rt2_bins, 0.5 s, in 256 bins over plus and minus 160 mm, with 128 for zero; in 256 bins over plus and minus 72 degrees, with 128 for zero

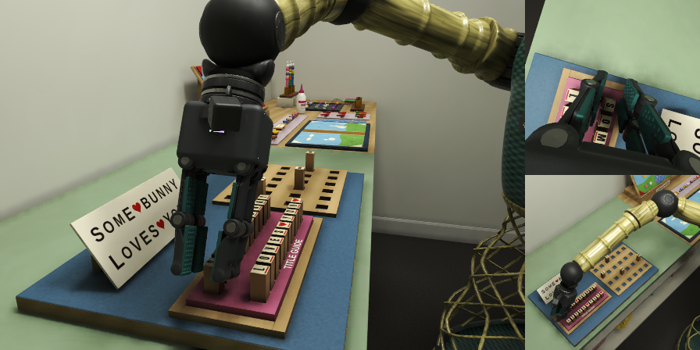R 859 354 845, 19 38 -91, 91 -42 2, 26. Camera 866 703 1036, -16 -94 -30, -99 16 1

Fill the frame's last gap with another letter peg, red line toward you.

0 128 129 165 128 128 128 195
